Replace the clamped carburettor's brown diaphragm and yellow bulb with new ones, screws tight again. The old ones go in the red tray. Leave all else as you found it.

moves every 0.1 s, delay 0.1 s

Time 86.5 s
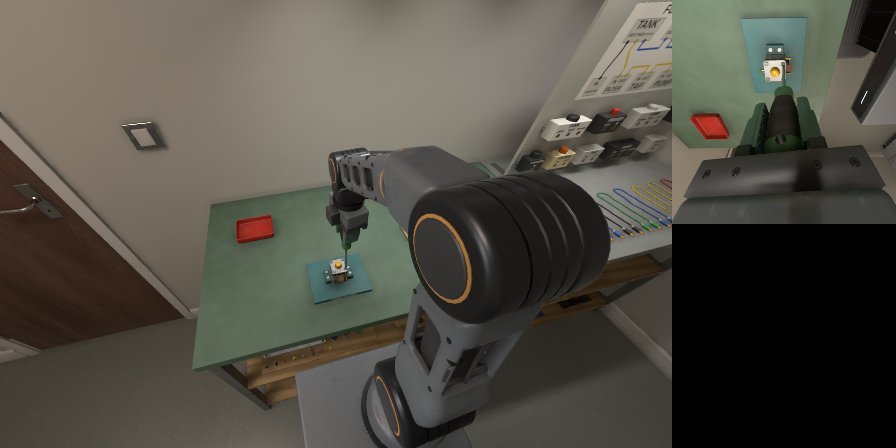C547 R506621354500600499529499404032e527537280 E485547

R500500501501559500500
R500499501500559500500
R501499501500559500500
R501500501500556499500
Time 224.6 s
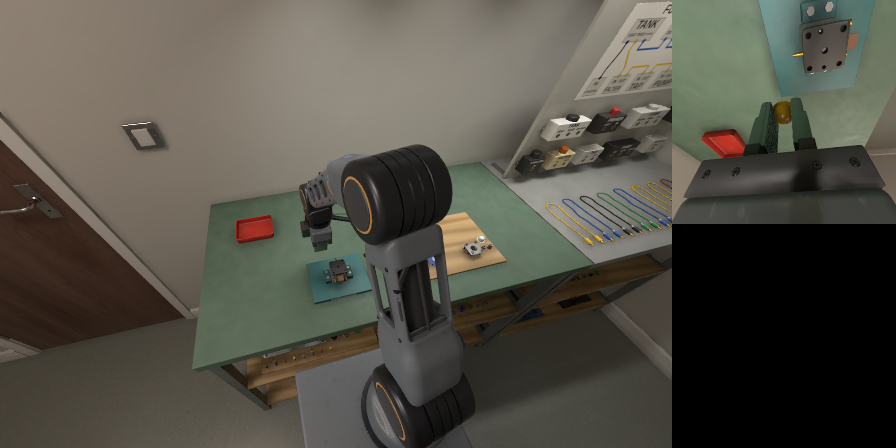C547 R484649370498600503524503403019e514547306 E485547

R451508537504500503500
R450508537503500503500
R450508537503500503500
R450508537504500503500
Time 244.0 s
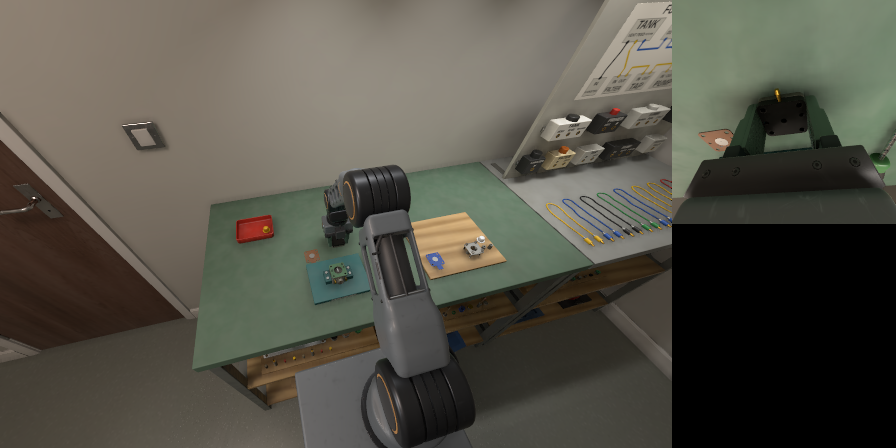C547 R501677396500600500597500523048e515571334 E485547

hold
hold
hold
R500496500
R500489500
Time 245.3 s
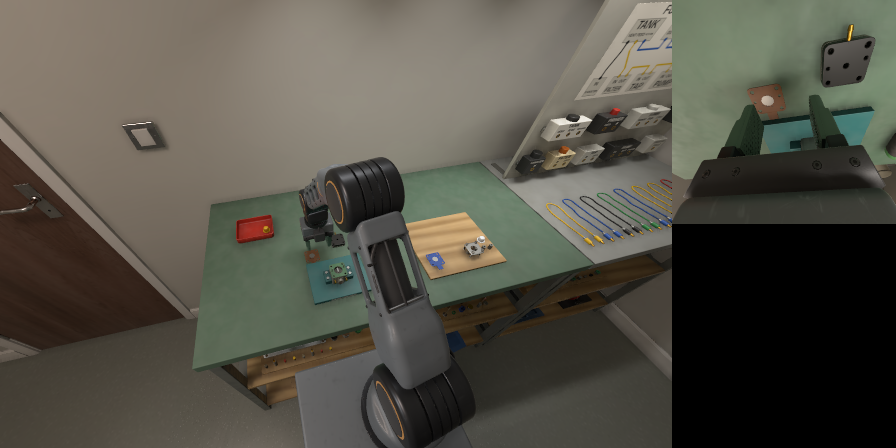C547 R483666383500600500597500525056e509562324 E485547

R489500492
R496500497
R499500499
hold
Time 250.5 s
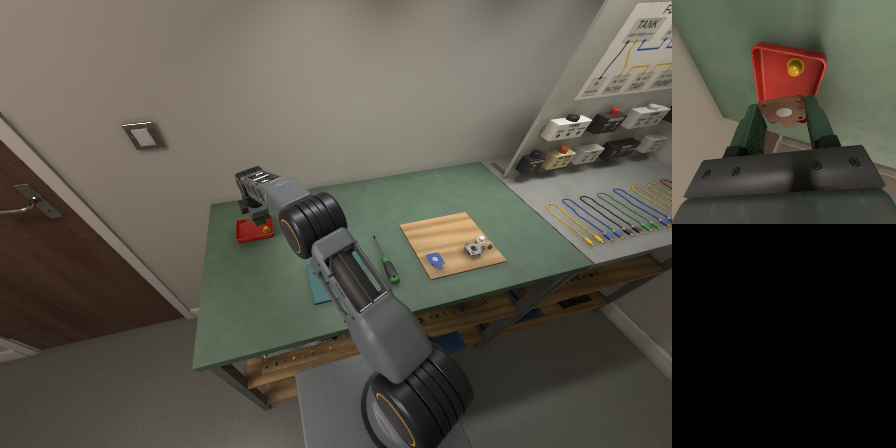C547 R430656408481595526540532414048e488584329 E485547

R480510512500515508500
R492517505501506503500
R499513501
hold
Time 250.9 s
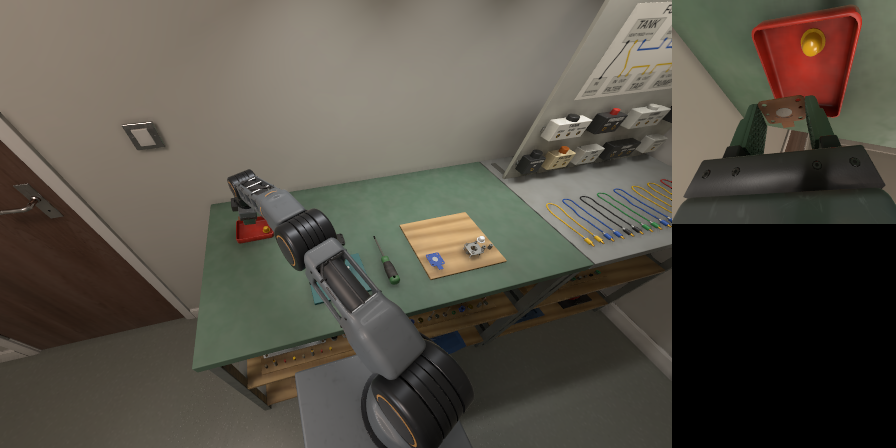C547 R423660412478593530519534408048e484596331 E485547

hold
hold
R501508500
R501516501500500501500
R501521501
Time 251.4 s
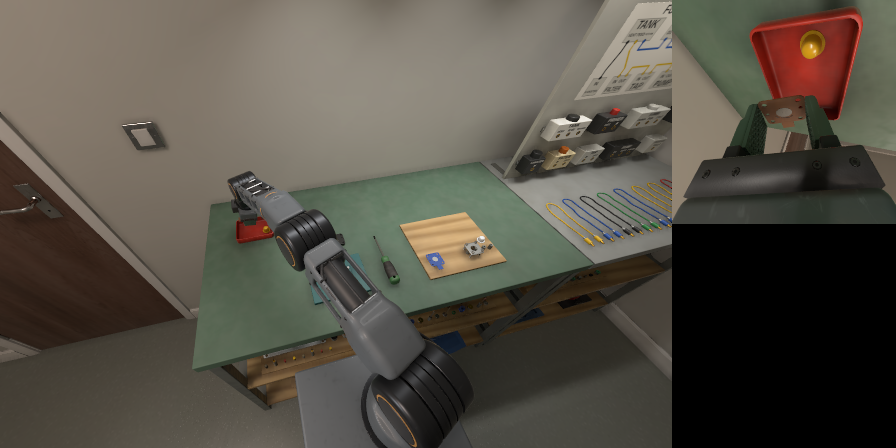C547 R423662412478593530520535408048e484597331 E485547

R501521500
R500518500
R500513500
hold
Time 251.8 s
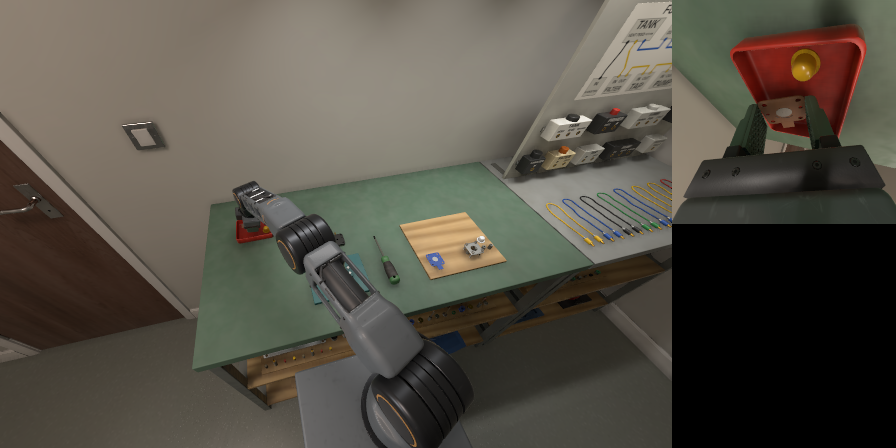C547 R423670412477593530519535408048e484601332 E485547

R500501500
hold
hold
R500500500500500500510
R500500500500500500508
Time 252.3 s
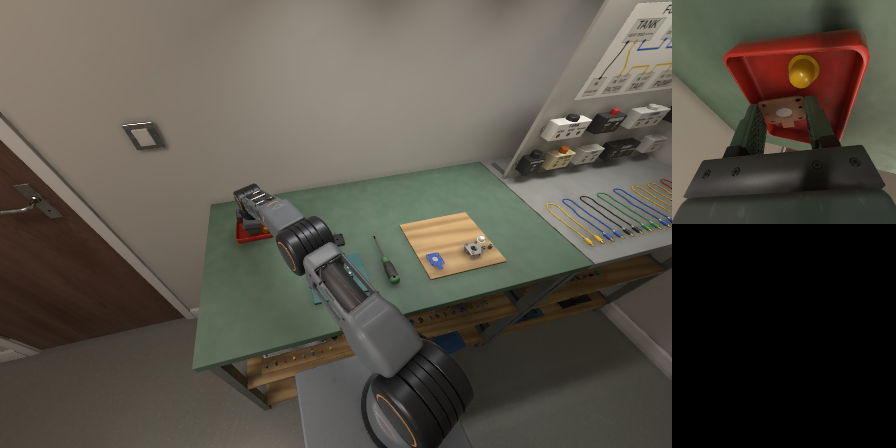C547 R423672412477593530519535408048e484602332 E485547

hold
hold
hold
hold
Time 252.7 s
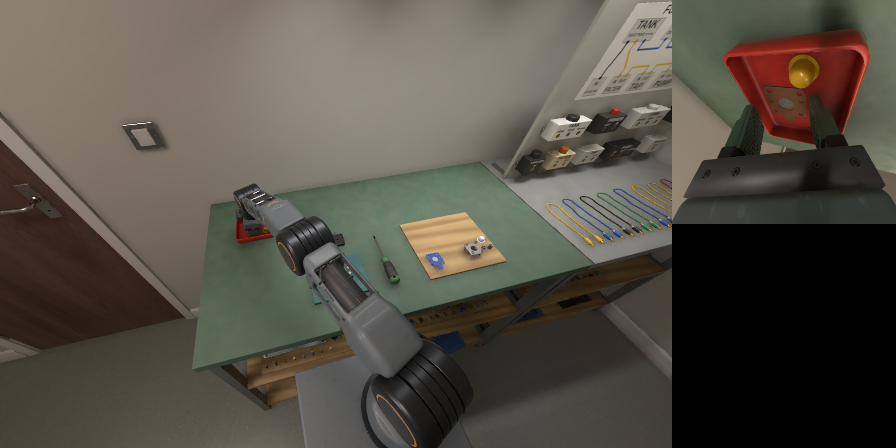C547 R423672412477593530519535408056e484603332 E485547

R500498500
R500490500
R502480500
R508468498500498499500
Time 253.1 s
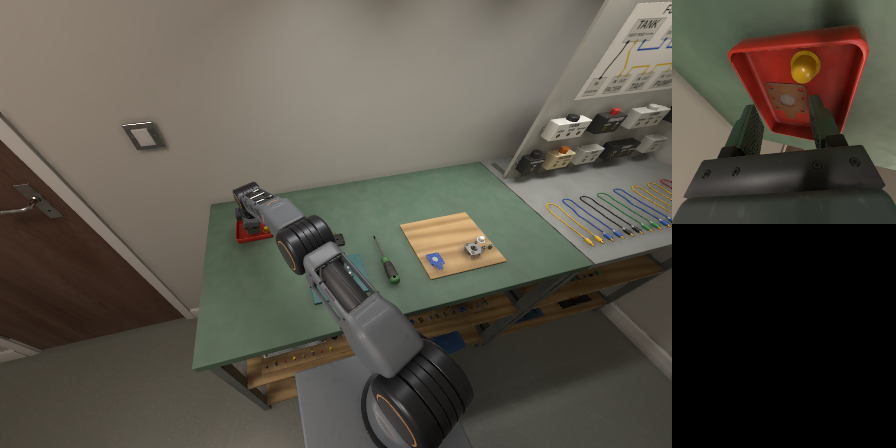C547 R423669412477593530519535408056e484601332 E485547

R518463495500495497500
R536473492500490495500
R553488488500486494500
R561497486499484493500
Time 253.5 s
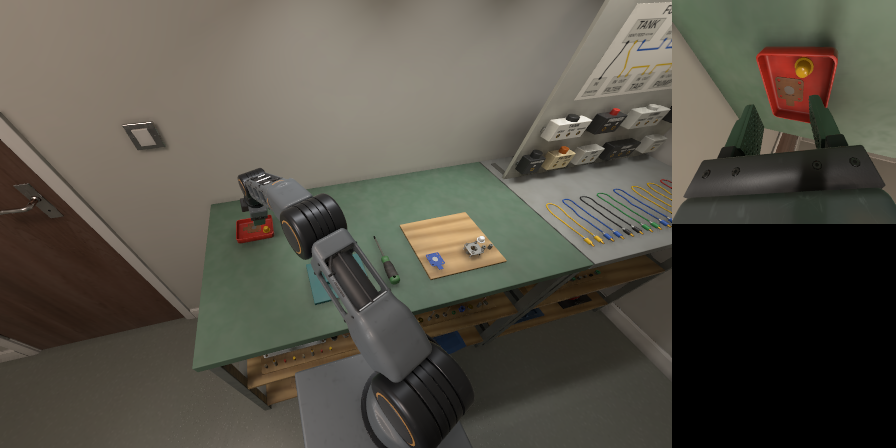C547 R435657409479594528531534411056e489585330 E485547

R561499485499484493500
R561500485500484493500
R561500485500483493500
R561499485499483493500
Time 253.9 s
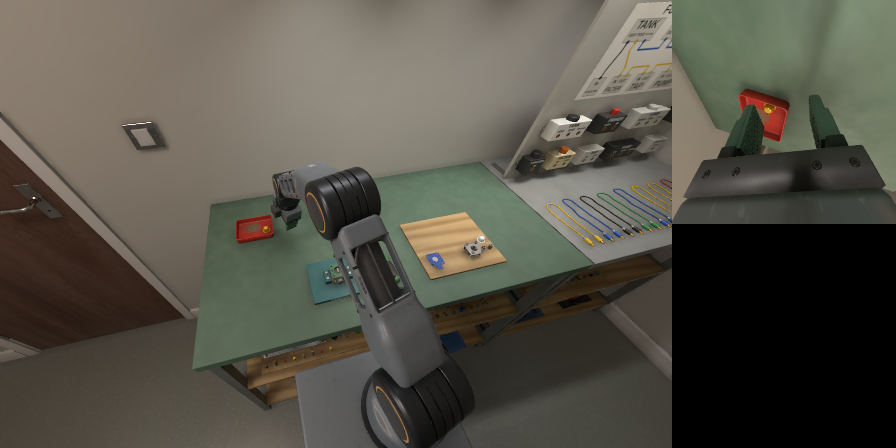C547 R461657402482595524554530421056e501568326 E485547

R561500486499483493500
R561500486498483493500
R561500486498483493500
R561500486499483494500
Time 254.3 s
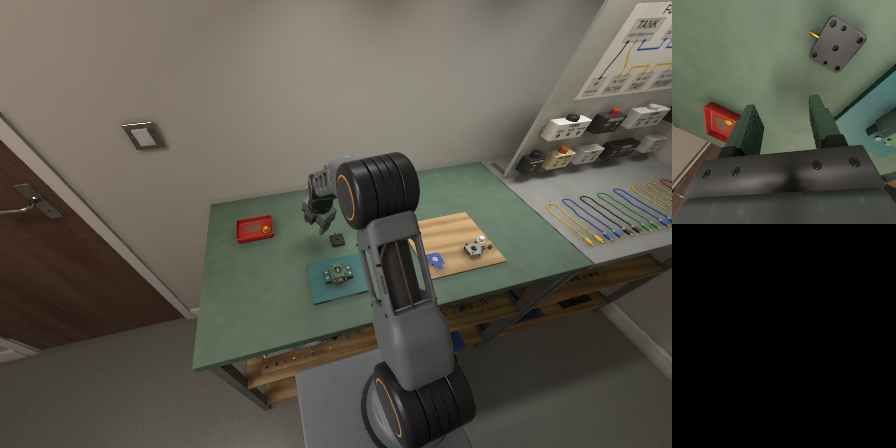C547 R487656396486597518575523438056e513559322 E485547

R562500486499483494500
R562499486498483494500
R561499486498483495500
R561500486498483495500
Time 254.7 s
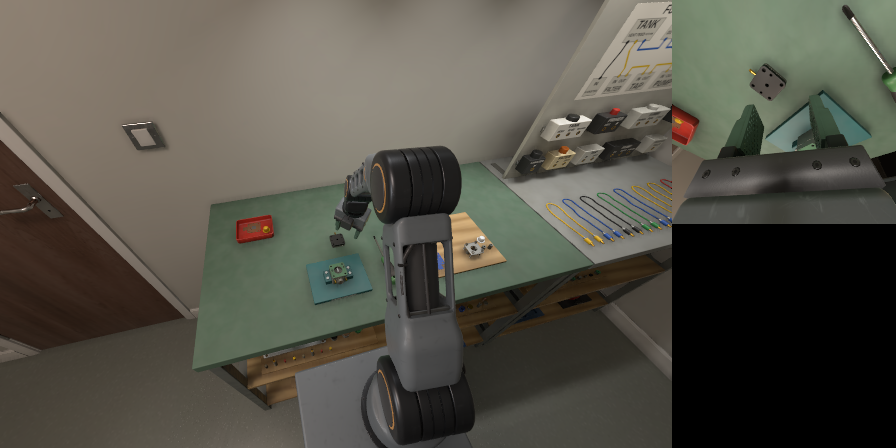C547 R513656389490599514590515458056e524553318 E485547

R561500486498483495500
R561500486497483495500
R561499486497483495500
R562499486497482496500
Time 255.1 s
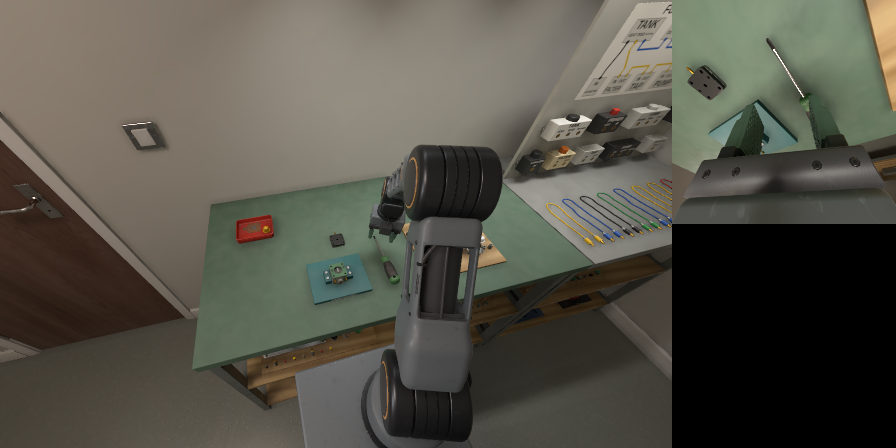C547 R539656382493599508598508482056e534551315 E485547

R562499486497482496500
R562500486497483496500
R561501486497483496500
R556503488497484496500
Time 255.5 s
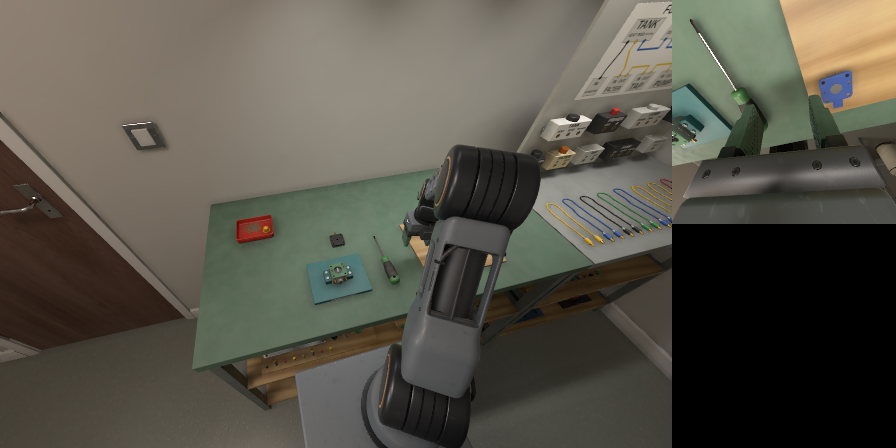C547 R565655375497600503600503508056e544551313 E485547

R547507490498487497500
R528514494499492498500
R512517498
R502512500
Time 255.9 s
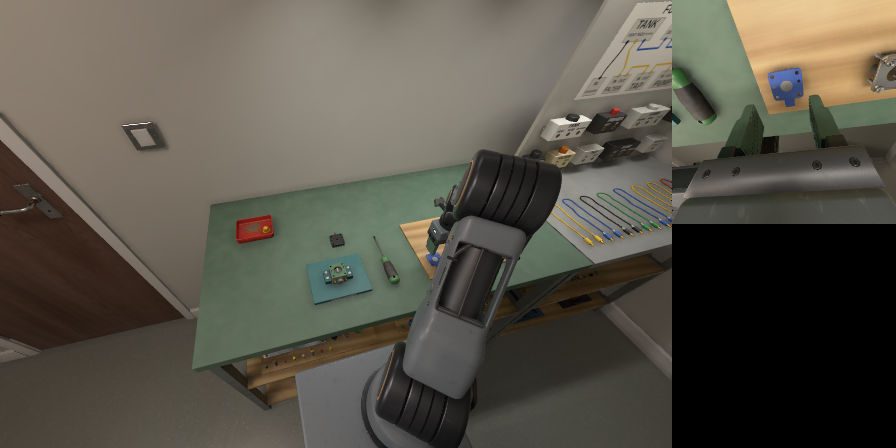C547 R580659371500600500597500524056e552554314 E485547

hold
hold
hold
R501508501
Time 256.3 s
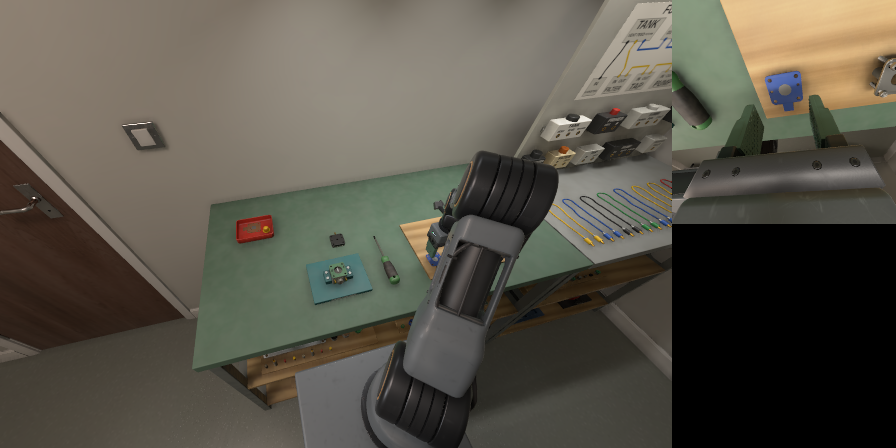C547 R581661371500600500597500523056e553555315 E485547

R501516502
R501521502
R501522501
R500519500
